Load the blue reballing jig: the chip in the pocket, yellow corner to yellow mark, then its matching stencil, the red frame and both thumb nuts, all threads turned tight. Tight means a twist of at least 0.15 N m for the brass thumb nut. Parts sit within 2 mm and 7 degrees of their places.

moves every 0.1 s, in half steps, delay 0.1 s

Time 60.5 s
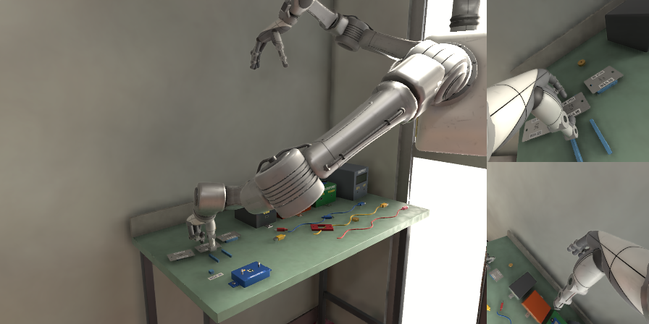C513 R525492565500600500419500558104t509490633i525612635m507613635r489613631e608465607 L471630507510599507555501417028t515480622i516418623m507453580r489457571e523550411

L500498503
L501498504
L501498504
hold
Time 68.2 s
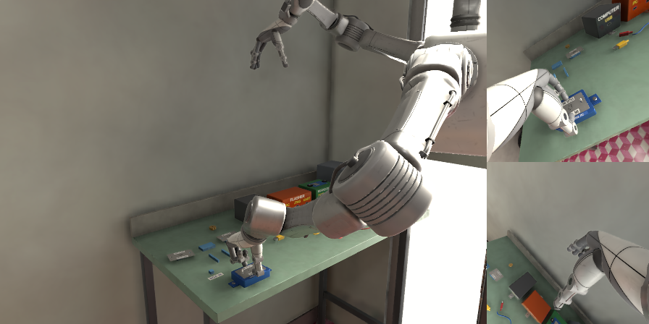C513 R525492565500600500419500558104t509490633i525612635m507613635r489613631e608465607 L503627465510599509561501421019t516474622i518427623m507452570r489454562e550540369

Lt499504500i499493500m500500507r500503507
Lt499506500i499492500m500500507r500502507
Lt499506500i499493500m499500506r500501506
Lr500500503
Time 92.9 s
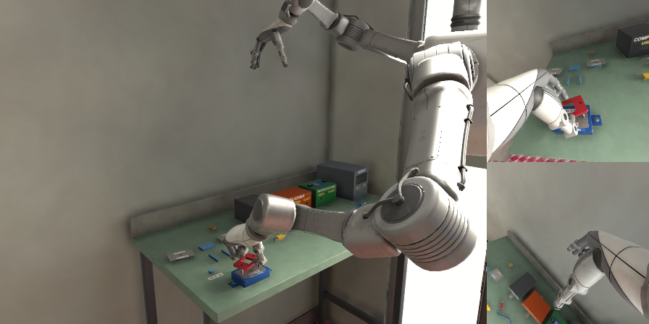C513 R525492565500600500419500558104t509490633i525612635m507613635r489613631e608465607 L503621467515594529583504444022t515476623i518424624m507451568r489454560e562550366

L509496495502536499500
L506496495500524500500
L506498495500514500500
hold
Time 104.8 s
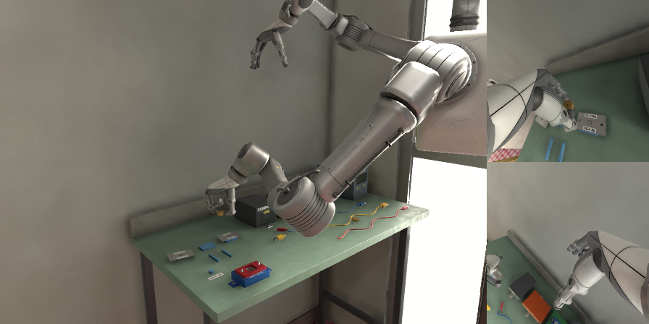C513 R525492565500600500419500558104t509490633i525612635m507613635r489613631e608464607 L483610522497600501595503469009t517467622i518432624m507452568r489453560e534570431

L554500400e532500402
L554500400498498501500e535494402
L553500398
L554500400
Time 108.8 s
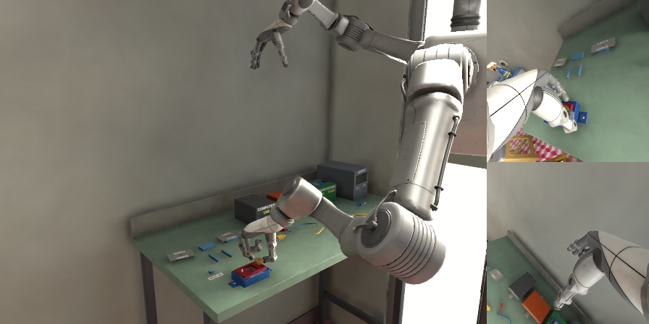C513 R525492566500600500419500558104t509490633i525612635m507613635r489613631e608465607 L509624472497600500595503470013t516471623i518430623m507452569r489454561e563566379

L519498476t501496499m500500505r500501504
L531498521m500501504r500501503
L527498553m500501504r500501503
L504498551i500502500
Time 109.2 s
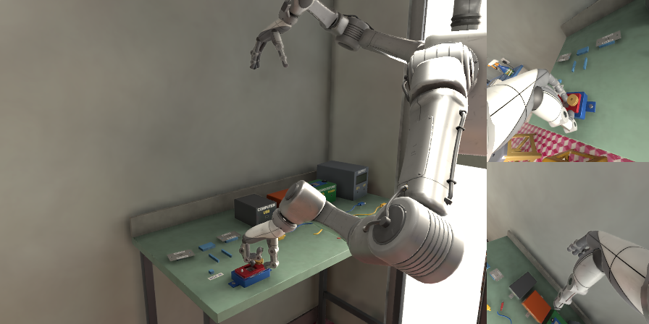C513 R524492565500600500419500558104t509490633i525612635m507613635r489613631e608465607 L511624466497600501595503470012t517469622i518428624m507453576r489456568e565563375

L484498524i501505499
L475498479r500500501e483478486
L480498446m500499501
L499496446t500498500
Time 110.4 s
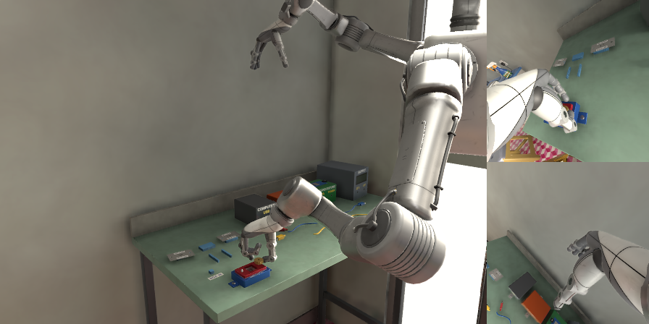C513 R525492566500600500419500558104t509490633i525612635m507613635r489613631e608465607 L509624472497600500595503470013t516470623i518430624m507453580r489456571e563566379

L519498476t501496499
L529498522t500499500
L525498555
L505498553
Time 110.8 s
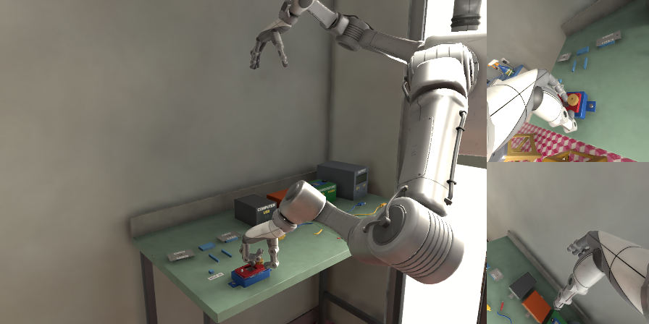C513 R524492565500600500419500558104t509490633i525612635m507613635r489613631e608465607 L511624466497600501595503470012t517468622i518429624m507453580r489456571e565563375

L487498524
L476498478
L479498447
L497498447e507466462
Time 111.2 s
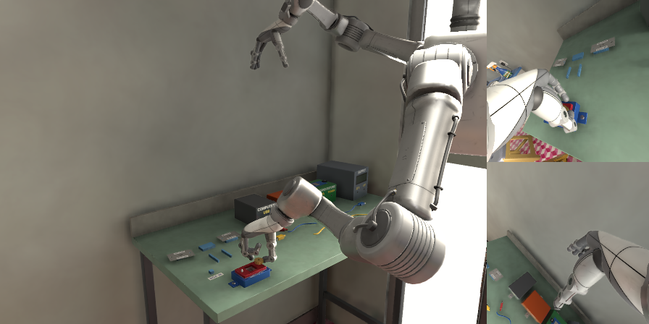C513 R525492566500600500419500558104t509490633i525612635m507613635r489613631e608465607 L509624472497600500595503470013t516470623i518430624m507453580r489456571e563566379

L519498476t501496499
L529498522
L525498555t500500499
L505498553
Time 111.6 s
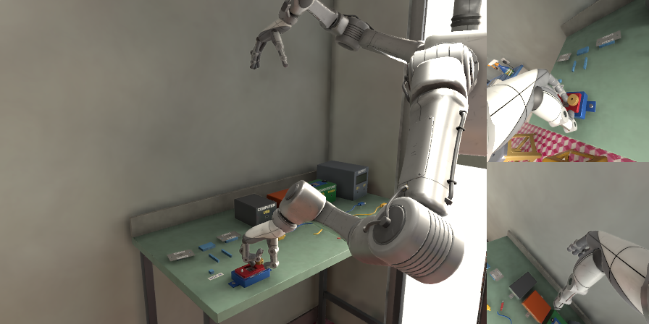C513 R524492565500600500419500558104t509490633i525612635m507613635r489613631e608465607 L511624466497600501595503470012t517468622i518428624m507453580r489456571e565563375

L487498524
L476498478
L480498446t500500501
L497496447e507466462
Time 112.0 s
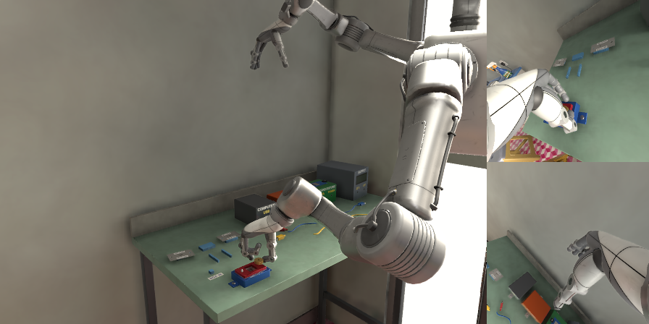C513 R525492566500600500419500558104t509490633i525612635m507613635r489613631e608465607 L509625472497600500595503470013t516470622i518430624m507453580r489456571e563566380

L519498476t501496500
L529498522t500499500
L525498555
L505498553
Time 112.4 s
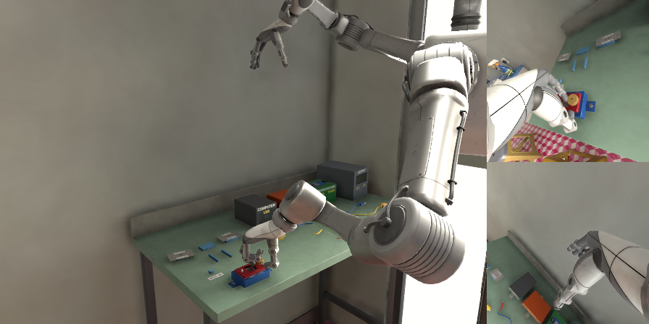C513 R524492565500600500419500558104t509490633i525612635m507613635r489613631e608465607 L511624466497600501595503470012t516469622i518428624m507453580r489456571e566563375

L487498524
L476498478
L476496447e493462464
L484498453
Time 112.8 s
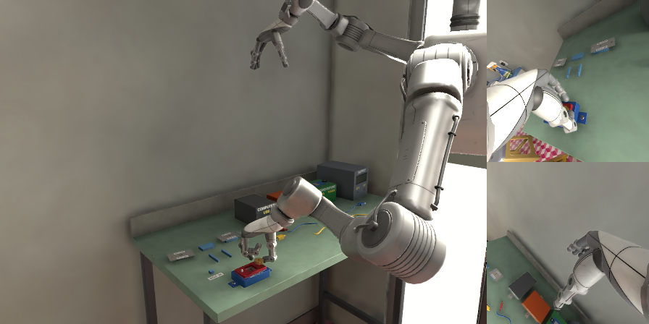C513 R525492566500600500419500558104t509490633i525612635m507613635r489613631e608465607 L509624472497600500595503470013t516470623i518430624m507453580r489456571e563566380

L493498480t501496499
hold
hold
hold
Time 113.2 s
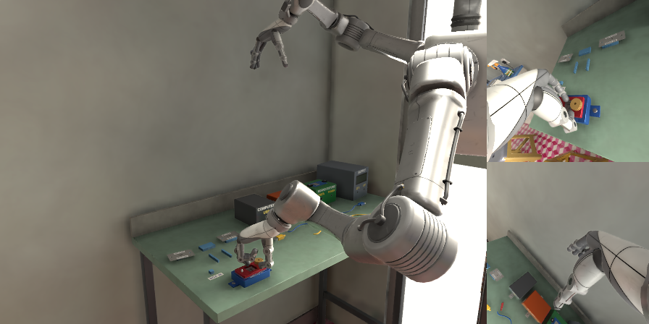C513 R524492565500600500419500558104t509490633i525612635m507613635r489613631e608465607 L507624465497600501595503470011t517469622i518430624m507453580r489456571e563562375

hold
hold
hold
L503498500
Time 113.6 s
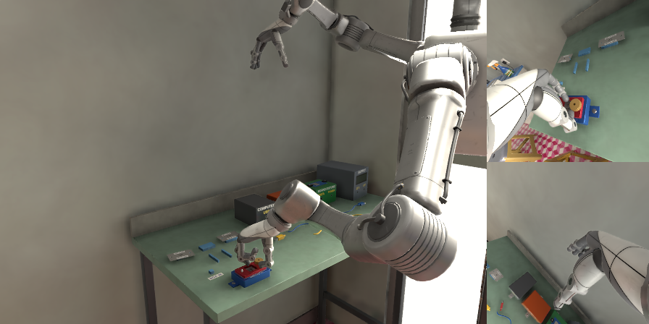C513 R525492565500600500419500558104t509490633i525612635m507613635r489613631e608465607 L507624466497600500595503470011t517468622i518430624m507453580r489456571e563562375

hold
hold
hold
L517498496
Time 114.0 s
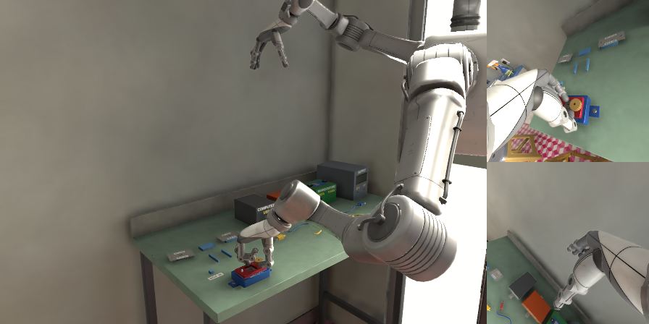C513 R524492565500600500419500558104t509490633i525612635m507613635r489613631e608465607 L507624466497600500595503470011t517468622i518430624m507453580r489456571e563562375

L530498495
L533498524
L525498552
L504498551
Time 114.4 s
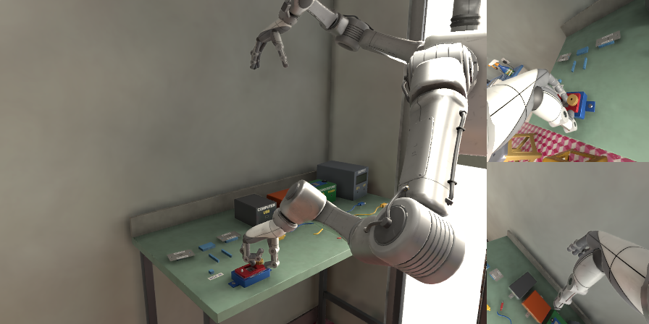C513 R525492565500600500419500558104t509490633i525612635m507613635r489613631e608465607 L511624466496600500595503470012t517468622i517427625m507453580r489456571e566564375

L485498526i501506498
L475498479i500502499e483478489
L479498447
L499498446t500499500
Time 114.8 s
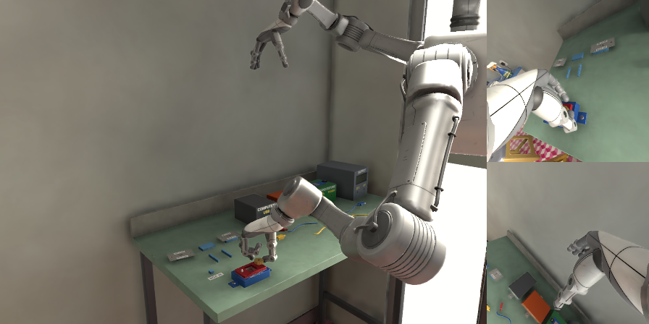C513 R525492566500600500419500558104t509490633i525612635m507613635r489613631e608465607 L509624472497600500595503470012t516470622i518430623m507453580r489456571e563566380

L519498476t501496499i500499500
L529498522t500499500
L525498555
L505498553
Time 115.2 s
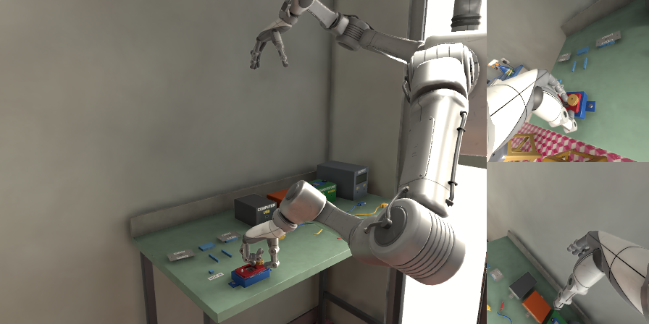C513 R524492565500600500419500558104t509490633i525612635m507613635r489613631e608465607 L511624466497600500595503470012t517468622i517428624m507453580r489456571e566564375

L487498524i501505499
L476498478e484478487
L480498446i500501500
L499498449
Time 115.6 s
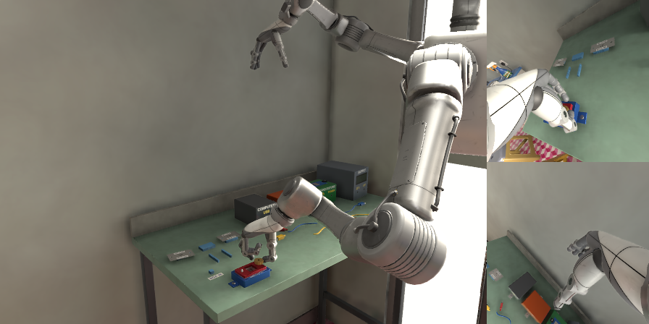C513 R525492566500600500419500558104t509490633i525612635m507613635r489613631e608465607 L509624472497600500595503470012t516470623i518430623m507453580r489456571e563566379

L519498476
L529498522
L525498555
L505498553
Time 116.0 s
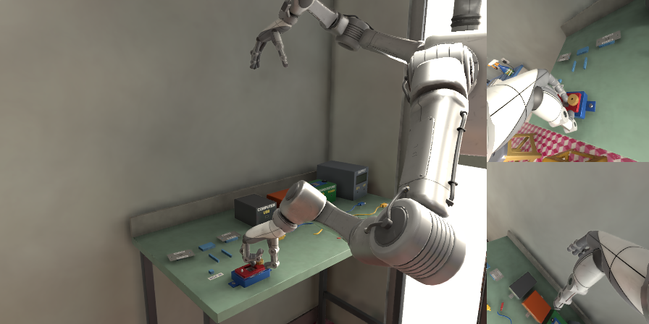C513 R524492565500600500419500558104t509490633i525612635m507613635r489613631e608465607 L511624466497600500595503470012t516469622i518428624m507453580r489456571e566564375

L487498524
L476496478e484478487
L479496447
L499498449
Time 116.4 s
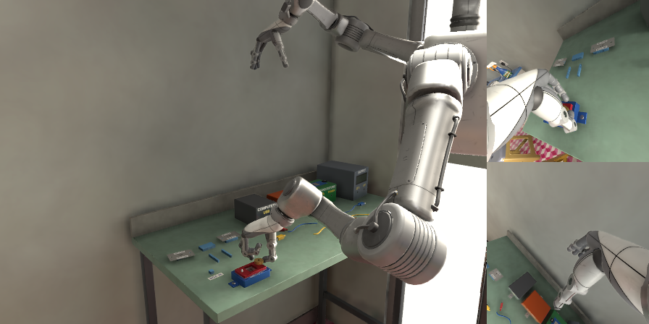C513 R525492566500600500419500558104t509490633i525612635m507613635r489613631e608465607 L509624472497600500595503470013t516470623i518430624m507453580r489456571e563566379

L519500476t501496499
L531498521t500499500
L527498553
L505498553
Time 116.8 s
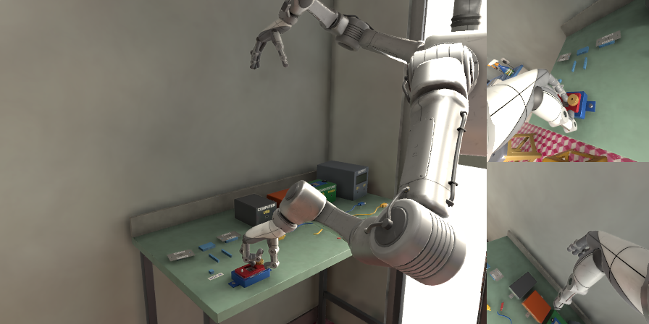C513 R524492565500600500419500558104t509490633i525612635m507613635r489613631e608465607 L511624466497600500595503470012t517468622i518428624m507453580r489456571e566564375

L485498526
L475496479e481478487
L480498446
L500498448
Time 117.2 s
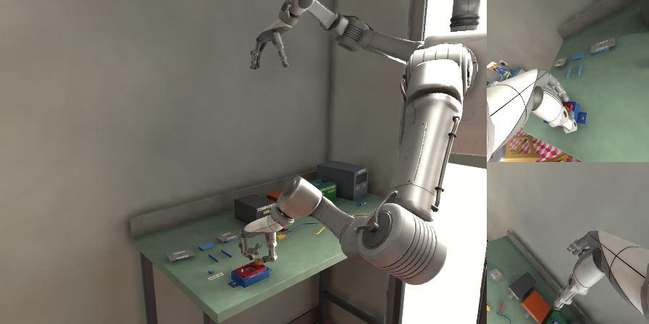C513 R525492566500600500419500558104t509490633i525612635m507613635r489613631e608465607 L509624472497600500595503470013t516470623i518430624m507453580r489456571e563566380

L519498476t501496499
L529498522t500499499
L525498555
L505498553
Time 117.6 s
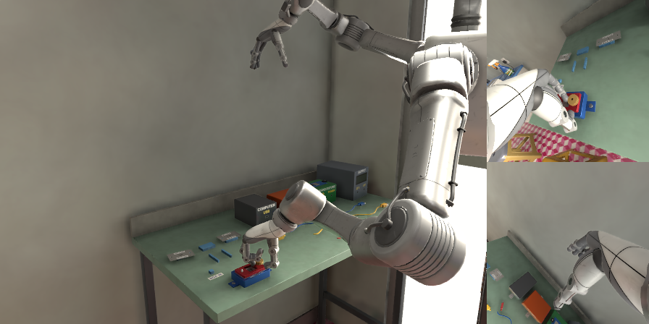C513 R524492565500600500419500558104t509490633i525612635m507613635r489613631e608465607 L511624466497600500595503470012t517468622i518428624m507453580r489456571e566564375

L487498524
L476498478e484476487
L479498447
L500498450t500499500
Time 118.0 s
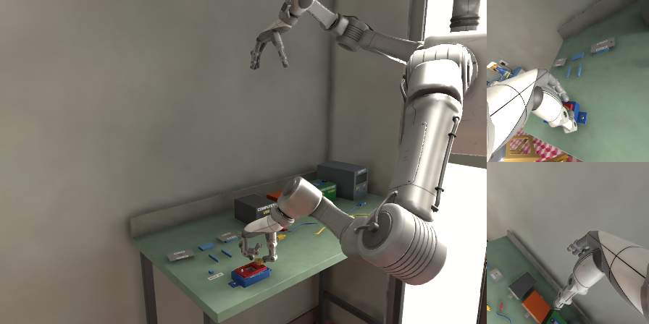C513 R525492566500600500419500558104t509490633i525612635m507613635r489613631e608465607 L509624472497600500595503470012t516470622i518430624m507453580r489456571e563566379

L519498476t501496500
L526498509t500499500
L522498526
L515498524
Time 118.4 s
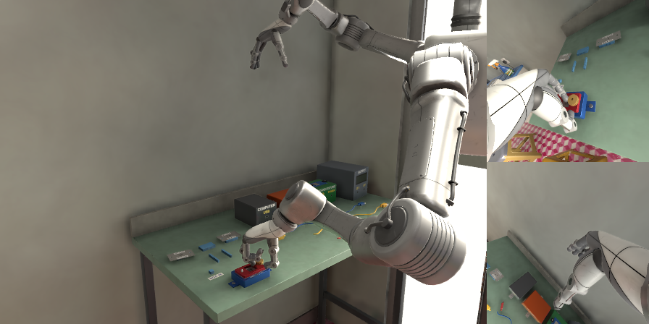C513 R524492565500600500419500558104t509490633i525612635m507613635r489613631e608465607 L511624466497600500595503470012t517469622i518429624m507453580r489456571e566563375

L510498512
Li501507498
Li501508498
L507498502i501509497
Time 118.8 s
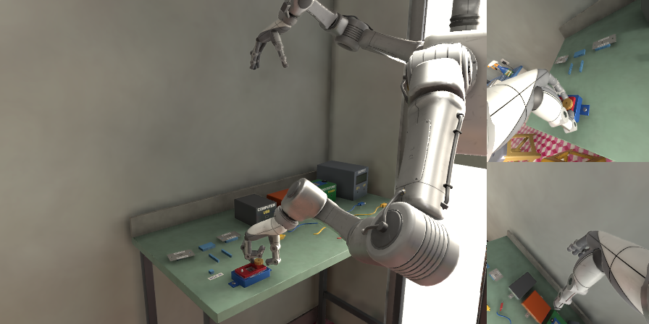C513 R524492566500600500419500558104t509490633i525612635m507613635r489613631e608465607 L511624469497600500595503470014t517469622i517425625m507453580r489456571e566565377

L510500515i502510497
L511500525i502511496
L498498525
L482498513i501507497
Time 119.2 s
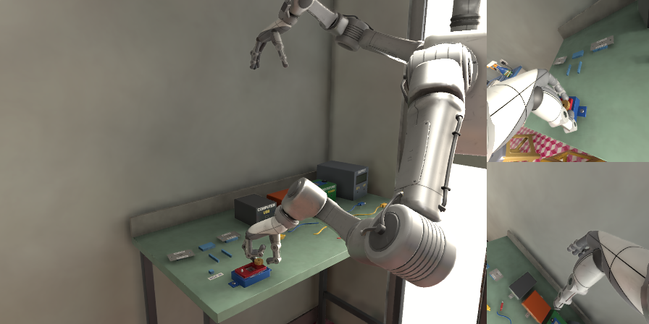C513 R524492565500600500419500558104t509490633i525612635m507613635r489613631e608465607 L512624471497600500595503470011t517469622i518429624m507453580r489456571e566567379

L473498478i500500501
L477498448i499496502e495462463
L499498449i499495502
L519498476t501496500i499496501
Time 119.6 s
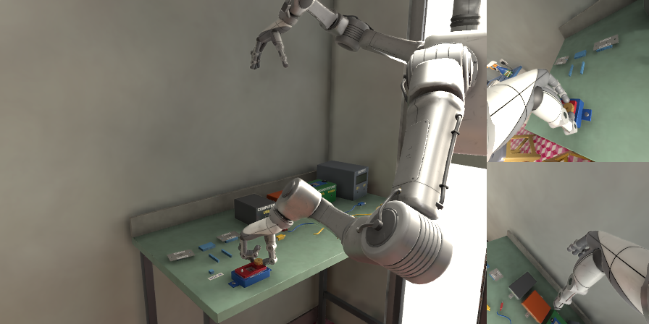C513 R525492566500600500419500558104t509490633i525612635m507613635r489613631e608465607 L508624468497600500595503470012t516472622i519434623m507453580r489456571e564564377

L531498521t500499500
L527498553
L507498554
L485498526i501505499
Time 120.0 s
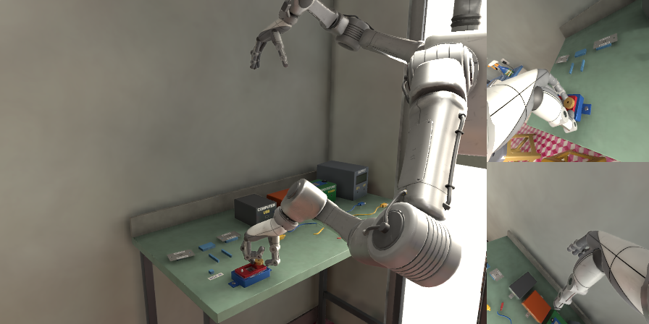C513 R524492565500600500419500558104t509490633i525612635m507613635r489613631e608465607 L512624470497600501595504470013t517469622i517426625m507453580r489456571e566566378

L475496479
L480498446e496460461
L500498448e507466462
L519498476t501496499
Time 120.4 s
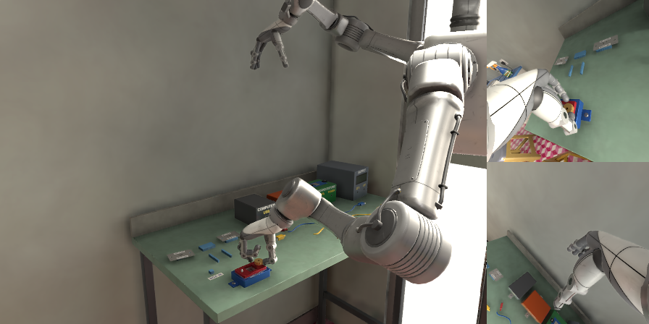C513 R525492566500600500419500558104t509490633i525612635m507613635r489613631e608465607 L508624468497600500595503470014t516472623i518430624m507453580r489456571e564564377

L526498509t500499500
L522498526
L513498525i500501499
hold
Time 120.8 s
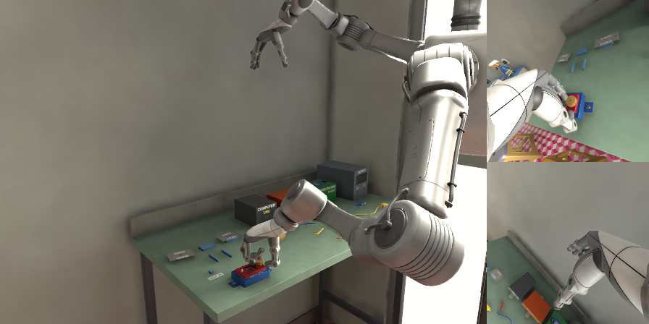C513 R524492565500600500419500558104t509490633i525612635m507613635r489613631e608465607 L511624467496600500595504470013t517469622i517426625m507453580r489456571e566564376

Li501506498
Li501507498
L507498502i501508498
L510498515i501509498
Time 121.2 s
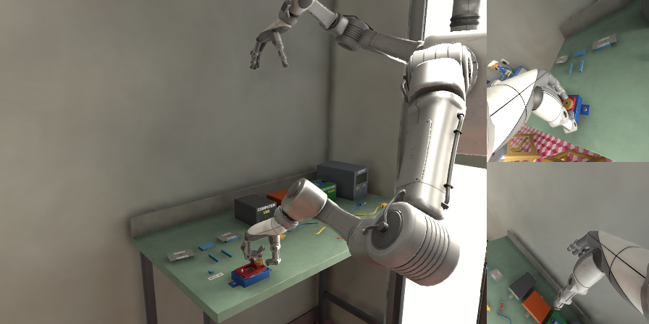C513 R524492565500600500419500558104t509490633i525612635m507613635r489613631e608465607 L511624469497600500595503470014t516469622i517425625m507453580r489456571e566565377

L510498528i502510497
L499498527i502510497
L482498513i501508497
L472498476i499499501
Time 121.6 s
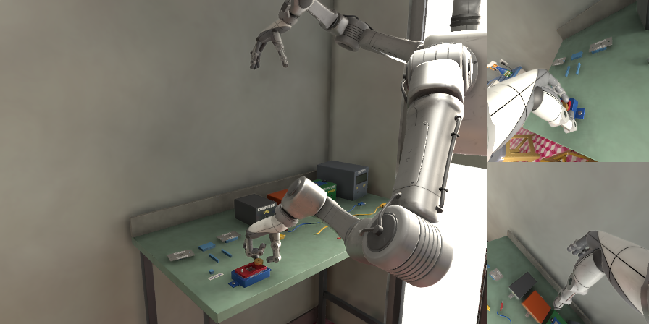C513 R525492565500600500419500558104t509490633i525612635m507613635r489613631e608465607 L512624473497600500595503470009t516469622i519434622m507453580r489456571e565568380

L477498448i499495502
L499498449e507468462
L519498476t501495499
L531500521t500499500
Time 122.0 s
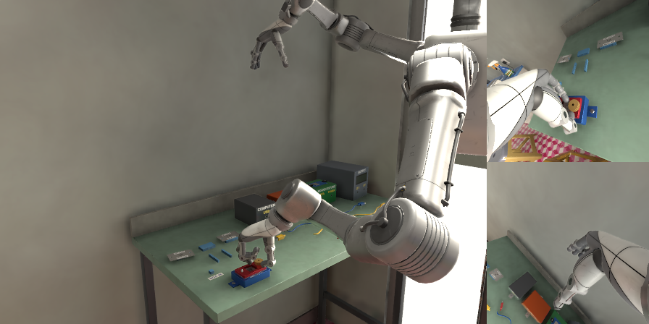C513 R525492565500600500419500558104t509490633i525612635m507613635r489613631e608465607 L508624466497600500595503470012t516470623i518431624m507453580r489456571e565563375

L527498553
L505498553
L486498527i501505498
L475498479
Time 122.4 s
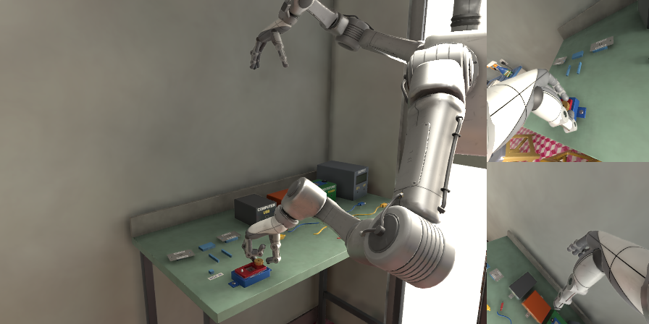C513 R524492565500600500419500558104t509490633i525612635m507613635r489613631e608465607 L512624472497600500595503470012t516469623i518429624m507453580r489456571e565568380

L480496446e496462461
L500498448
L518498475t501496499
L526500506
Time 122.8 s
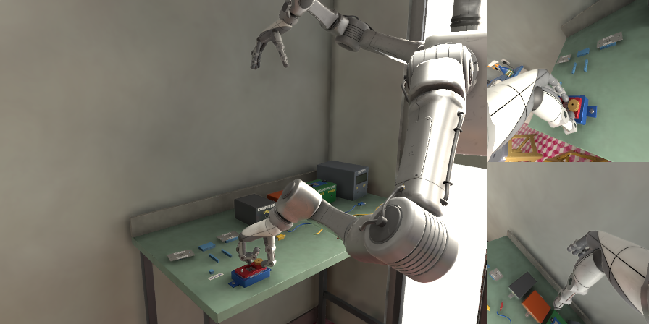C513 R525492565500600500419500558104t509490633i525612635m507613635r489613631e608465607 L508624466497600500595503470012t516470623i518430623m507453580r489456571e565563375

L522498526
L513496525i500501500
hold
Li501506498
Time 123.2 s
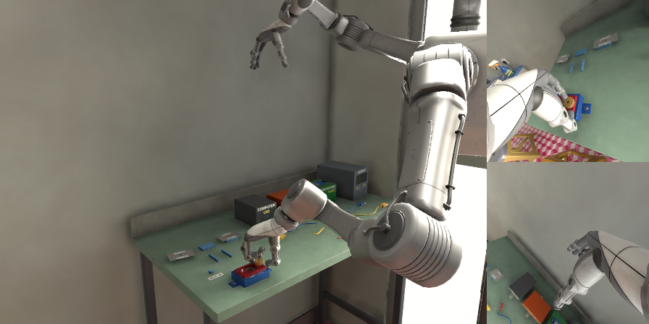C513 R524492565500600500419500558104t509490633i525612635m507613635r489613631e608465607 L511624468497600500595503471013t517468622i517425625m507453580r489456571e566566377

Li501507498
Li501508498
L504498505499502498500i502509497
L500500506499502496500i502510497
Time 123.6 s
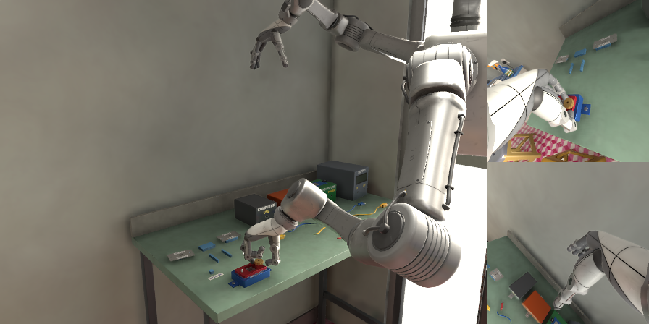C513 R524492565500600500419500558104t509490633i525612635m507613635r489613631e608465607 L511624468497600500595503471013t517468622i517425625m507453580r489456571e566566377

L497498505i502511496
L495498504500500497500
L498498504500500497500i502509497
hold
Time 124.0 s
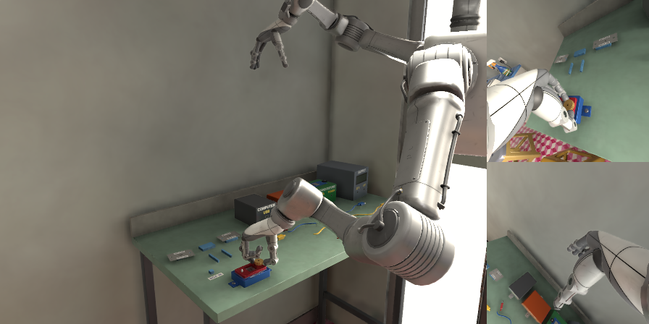C513 R524492565500600500419500558104t509490633i525612635m507613635r489613631e608465607 L510624469499600500595501470011t517468622i518430623m507453580r489456571e564565378

Li501506498
hold
Lt501495499i501507498
Lt502484495i503515493m500500498r500500497
Lt503474490i505524487m500500496
Lt503471488i505527484r500500497
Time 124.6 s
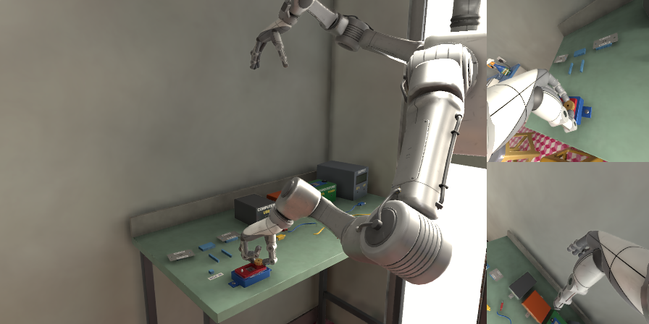C513 R524492565500600500419500558104t509490633i525612635m507613635r489613631e608465607 L510624469500600500595500470009t517467622i519432623m507453579r489456570e564565378

L504496502500504500500t503472488i506528484m500500497r500500497
L505496503500524500500t503472488m500500497r500500497
L504496505500546500500t503473488m500500497r500500497
L507496505500558500500t502473488m500500497r500500497e456428469
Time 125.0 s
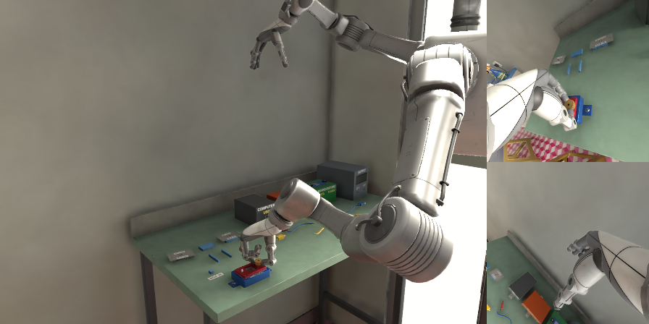C513 R524492565500600500419500558104t509490633i525612635m507613635r489613631e608465607 L509625468500600500592500460006t517465622i518433623m507452574r489456566e563563376

L507496505500560500500t502474488i506528483m500500497r500499497e450424474
L507496505502560499500t502474489m500500497r500499497e448424481
L505496503502560499500t502476490i506526485m500500497r500499497e444424490
L506496500502560499500t502475489i506526484m500499497
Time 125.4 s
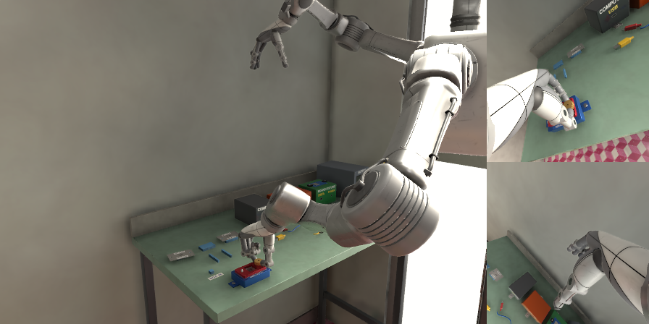C513 R524492566500600500419500558104t509490633i525612635m507613635r489613631e608465607 L510625469500600500568500426006t517465621i518433623m507452570r489455562e554549371

L506496500502560499500t502473489i506527483r500499498
L506496500502558499500t502474489i506528483r499498499
L506496500500556500500t502474489
L504496499500544500500t502474489
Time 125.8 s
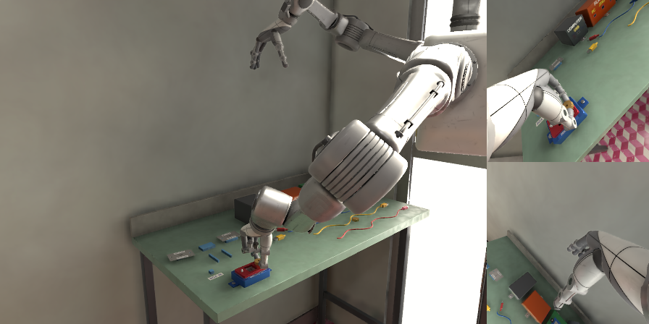C513 R524492565500600500419500558104t509490633i525612635m507613635r489613631e608465607 L510625469500600500532500405007t517465621i518433623m507451568r489453560e542533372

L504496499500530500500t502474489
L504496499500522500500t502474489
L504496499499520498500t502474489
L504498499499520498500t502474489
